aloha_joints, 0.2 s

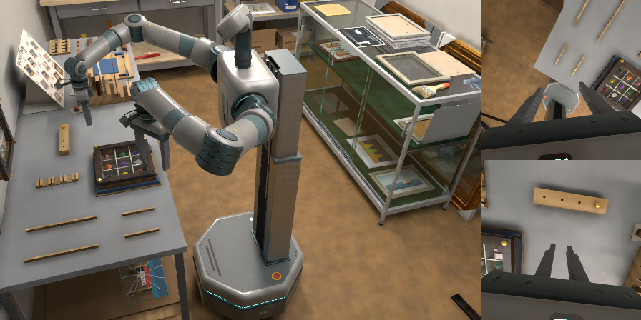R joints 103 45 -111 89 100 -79 41, 660 -325 100, -1 0 -100, 1 -100 0, 28. L joints 129 55 -104 127 118 -91 110, 436 265 283, 0 0 -100, 64 -77 0, 90. Torso joints 721. Base. Camera 503 1409 1190, -24 -74 -63, -96 29 2
[2.247, 0.955, -1.819, 2.222, 2.054, -1.593, 1.919, 0.70, 1.804, 0.789, -1.934, 1.558, 1.746, -1.379, 0.710, 0.22, 0.721, 0.000, 0.000, 0.000]

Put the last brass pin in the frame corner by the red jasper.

[2.247, 0.956, -1.819, 2.222, 2.055, -1.594, 1.919, 0.70, 1.764, 0.733, -1.912, 1.309, 1.761, -1.401, 0.524, 0.22, 0.720, 0.000, 0.000, 0.000]
